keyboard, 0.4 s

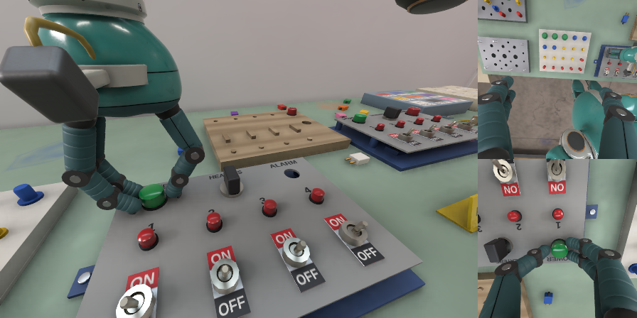R -94 131 140, -1 100 -3, -95 -2 -30, 24, tips 0 -20 145, 12 21 146, -12 21 146. L -360 -209 4, 0 100 0, 95 0 30, 126, tips 0 75 145, 12 -74 147, -12 -74 147. Base. Head -18 33. Camera 183, 0 55 84, 100 0 0

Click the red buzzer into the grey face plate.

R> r18 z4 thumb 0 -1 0
